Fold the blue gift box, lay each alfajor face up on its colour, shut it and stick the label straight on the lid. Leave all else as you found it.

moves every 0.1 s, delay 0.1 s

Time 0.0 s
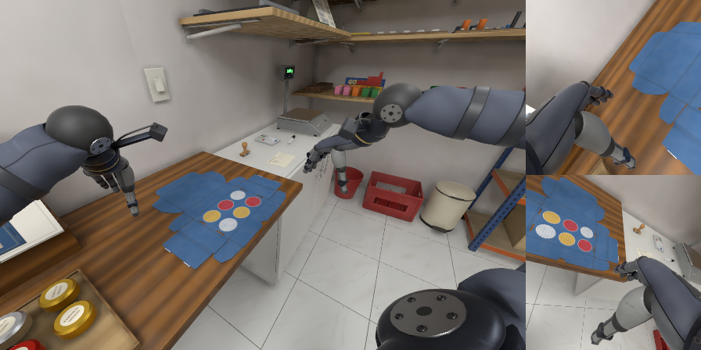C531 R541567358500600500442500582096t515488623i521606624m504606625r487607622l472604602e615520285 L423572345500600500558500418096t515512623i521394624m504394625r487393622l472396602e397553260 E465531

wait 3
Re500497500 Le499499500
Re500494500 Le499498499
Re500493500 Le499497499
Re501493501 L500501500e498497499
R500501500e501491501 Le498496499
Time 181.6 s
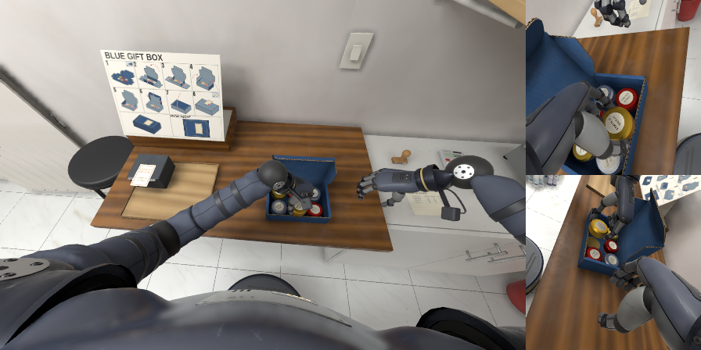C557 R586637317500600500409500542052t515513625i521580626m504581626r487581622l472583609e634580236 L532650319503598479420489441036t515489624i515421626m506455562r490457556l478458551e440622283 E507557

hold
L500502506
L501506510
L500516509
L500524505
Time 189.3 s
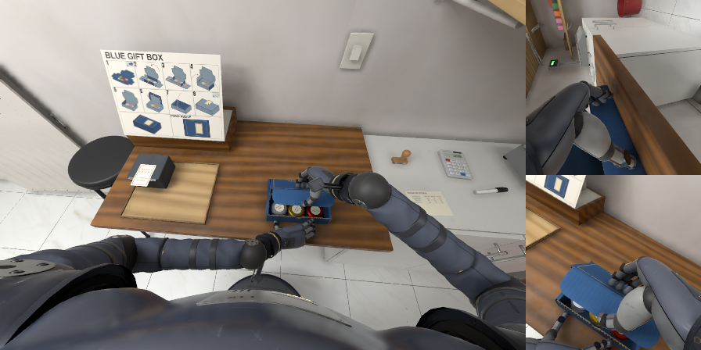C557 R531632319466594497489499599047t515514625i521575626m504577625r487575622l473578610e613608249 L527666306515564575402500519096t516512623i521394624m504394625r487393622l472397603e418621274 E507557

R499508491510500501500t500507499i500495499m500497499l500494500
R500505496505500501500t500507499i500497499r500500499l500500499
Rt500507499i500496499m500497500r501497499l500496500 L500500501r501500500
Rt500508499
Rt500506499r500499500
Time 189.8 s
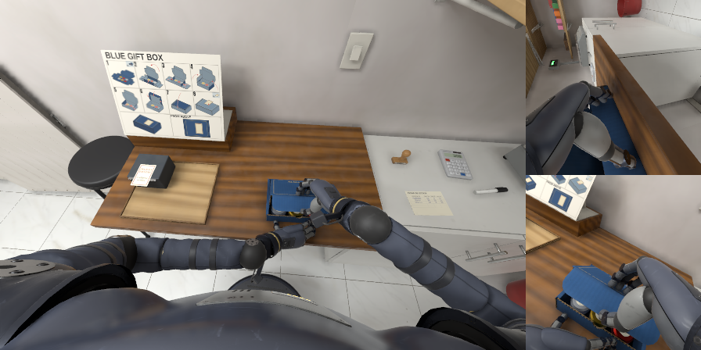C557 R531635315464592513489482598040t515518624i521571625m504575625r488574622l473572609e615609237 L527665307515564575402500519096t516512623i521394624m504394625r487393622l472397603e418621274 E507557

Rt500504499i500499500m500498500r500499500l500499500
L498499499t499489502i500504501m500505500r500505500l500504502
Rt500502500i500500501 L491498495t499482502i500512501m500512500r500512500l500510505
Ri500501500m500499500 L480496490i500513501m500512500r500512500l500510505
Rt500501500i500501500 L463494488t500489500i500511500m500512500r500511500l500511503
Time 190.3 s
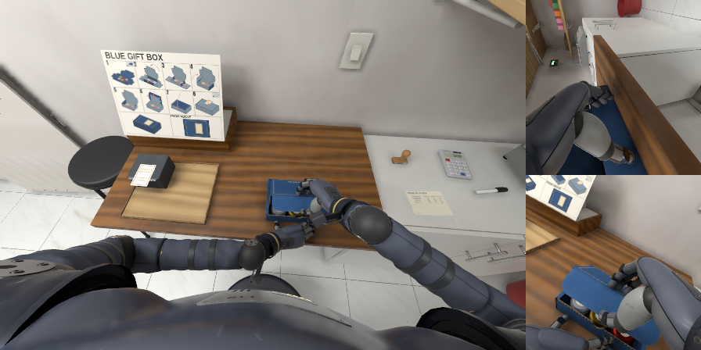C557 R531635315464592513489482598040t515517624i521571625m504575625r488574622l473570609e615609237 L525665306515564575402500519086t515502625i521401626m504400625r488399622l472403606e416621273 E507557

L447492489t500490500i500511500m500512500r500512500l500511502e450476488
L437491494t500495500i500511500m500512500r500512500l500506500
L434491500499500500500t500496500i500504500m500505500r500505500l500503500
Rt500501500 L441490510494499501500t500501500m500500499r500504500
L454489520489497502500t501488498i500505499m500502499
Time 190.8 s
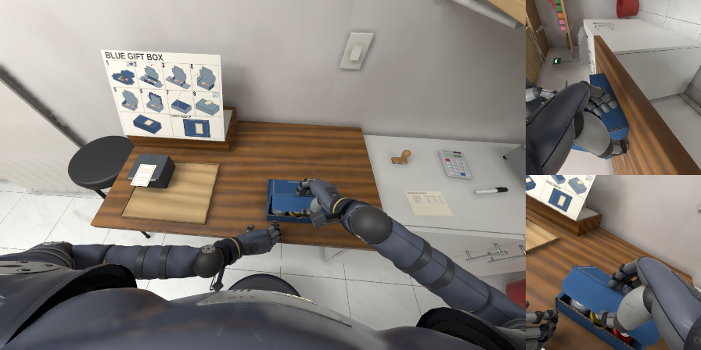C557 R531635315464592513489482598041t515517624i521571625m504575625r488573622l473570609e615609237 L494660302515566574402500519055t515488625i521418626m504417625r488417622l472417609e386601267 E507557

R500501501500500500500 L474490531483496502500t500499500i500503500m500503500
L491491537479495503500t500492499i500506500m500504500
Ri500501500 L498491540478495503500t500505500i500499500m500501500
L500493538480496503500t500504500
Rt499501500 L502495535481496502500
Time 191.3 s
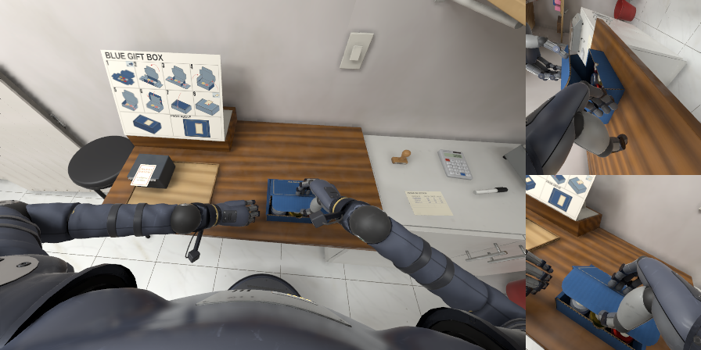C557 R531635315464592513489482598041t516516624i521572625m504574625r488573622l473570609e615609237 L484656316507585552401501512045t515482624i521422625m504421625r488419622l472417609e383587283 E507557

R499500500 L505496533482496502500e519470543
R500500500 L506495534483497501500e524465544
L505496536483497501500e525469537
L505497537484496501500e523486525
L507499535485497501500e522504516
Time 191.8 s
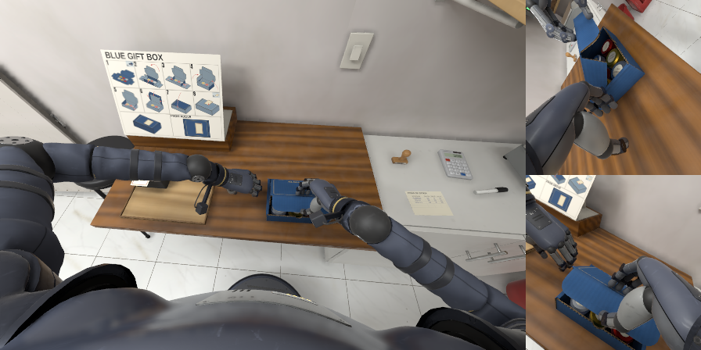C557 R531635315464592513489482598042t515516624i521572625m504574625r488573622l473570609e615609237 L486655336501598520400500505051t515487624i521420625m504420625r488419622l472417609e396570308 E507557

L507500533485498501500
L510500535485498500500
L519501538484497500500
R500501500 L530503537484497500500
R500502499501500500500 L546506524489498500500
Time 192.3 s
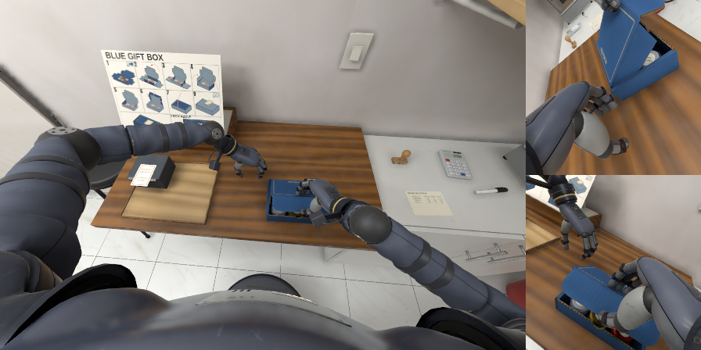C557 R531635315464592513489482598042t515517624i521572625m504574625r488573622l473570609e615609237 L491655353500600494400500501051t515487624i521420625m504420625r488419622l472417609e411576315 E507557

R500503498503500500500 L557508508495499500500e557509513
R500505497504500501500t500501500 L558510495e549506508
R500506496506500501500 L552509488e539506503
R500508496507500501500 L536508484e522505500
R500508495508500501500i500499500 L520506485
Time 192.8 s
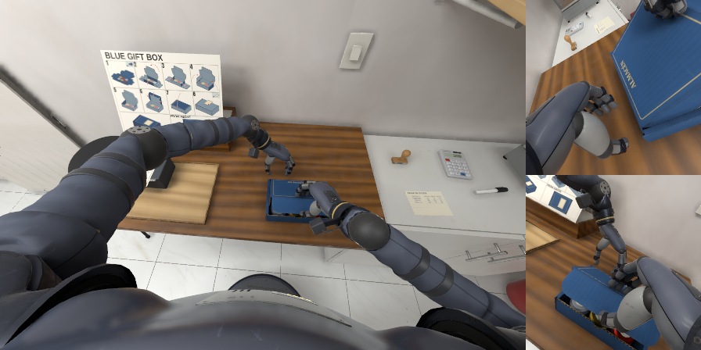C557 R530637315464591519489476596042t515516624i521572625m504574625r488573622l473570609e614609232 L519659356500598482400500500051t515487624i521420625m504420625r488419622l472417609e439582321 E507557

R500508495508500501500 L508503490
R500508496507500500500i500503500m500501500r500503500l500508500 L502501494
R500506497505500500500 L500500497500500500500
R500504498503500501500i500499500m500499500r500499500l500497500
Ri500501500m499500500r500501500l500501500
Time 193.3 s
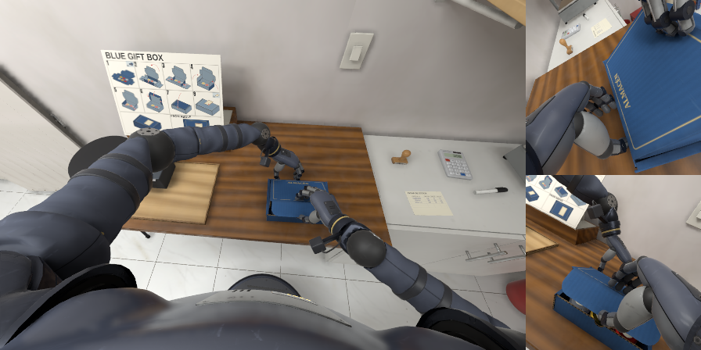C557 R531640313463588530489464593043t516517624i521574625m504575625r488575622l473576610e613610223 L525661351500599483400500499051t515487624i521420625m504420625r488419622l472417609e441583321 E507557

Rt500501500i500497500m500498500r500499500l500494500
R499501500
hold
R500501499501500500500
R500502498504500500500 L500500497
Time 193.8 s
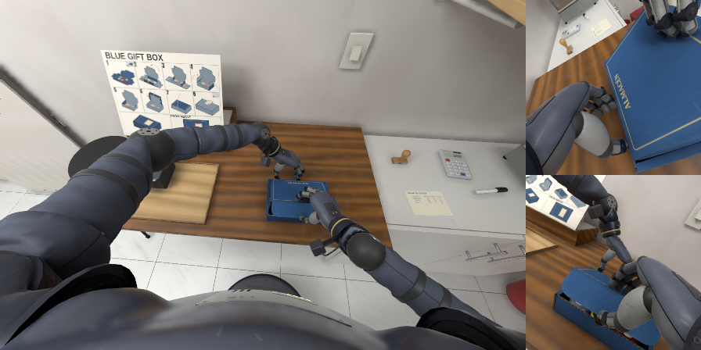C557 R531641312462587531490463592041t516517624i521571625m504575625r488574622l473569610e613610222 L525661351500599483400500499051t515487624i521420625m504420625r488419622l472417609e441583320 E507557

R501504498508500501500 L500500494
R501505498512500502500
R501507500515500502500t499501500e479508468 L500500498
R501507504512500501500i500504500m500501500r500501500l500508500
R501506508506500500500
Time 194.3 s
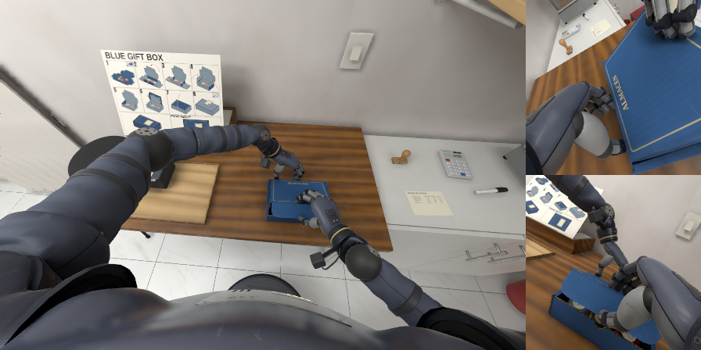C557 R531642312460580545490448585040t516517624i521571625m504573625r488574622l473569610e607612211 L525661350500599483400500499051t514487624i521420625m504420625r488419622l472417609e440583320 E507557

R501504513500501500500
R501503515496501500500
R501503513494500499500 Lt502500501m500500501
R501502510495500499500t499503500 Li501499501
R501501506497500499500t499504500 Lt502500500
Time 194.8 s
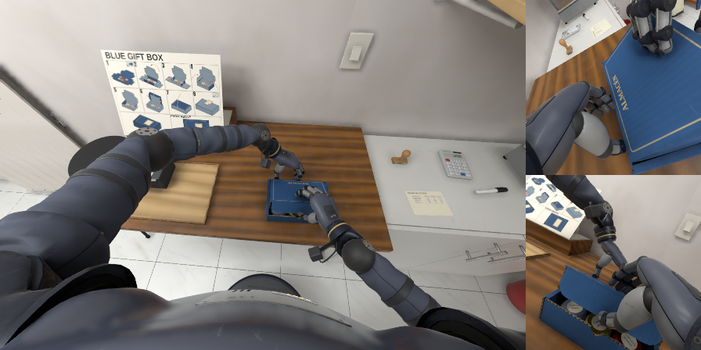C557 R531645318460581544491449585045t516515625i521575625m504575625r488575622l473577610e608613218 L525661350500599483400500499052t514487625i520420625m504420625r488419622l472417609e440582320 E507557

Rt498505499
Rt498506499 Li501499500
hold
R500501502t497506500 Li502500499
R500503501503500500500 Lt502500500
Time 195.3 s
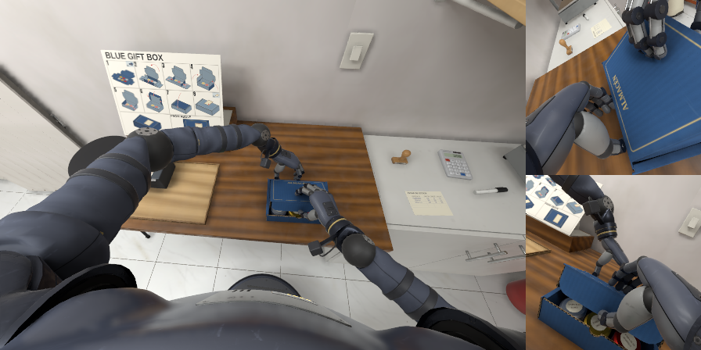C557 R531645319461582542490451586044t516516624i521575625m504575625r488575622l473577610e609613219 L525660350500599483400500499052t514487624i521420626m504420626r488419622l472417609e440582320 E507557

R500506499506500500500t497506500
R500507498507500500500 Li501499500
R500508498507500499500
R500508498507500499500m500500499
R500508498507501499500t497504499 Lt502501500
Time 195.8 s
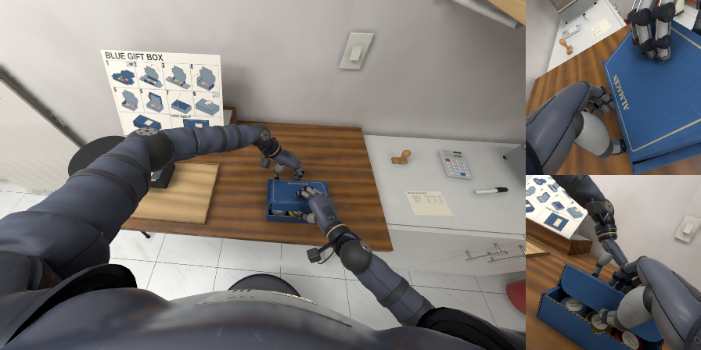C557 R531648318461577550490442581041t515519625i521575625m504575625r488575622l473577610e600617210 L525661350500599483400500499052t515486624i521420625m504420626r488419622l472417609e440583320 E507557

R500507499507501500500
R501507499506500500500t497500499i500503500m500502500r500503500l500503500
R501505499501500499500t498499499m500503500r500504500 Li500500501
R500502498495500499500t498498500i500502500m500503501
R500498497489500500500t498499500r500501500e538488527
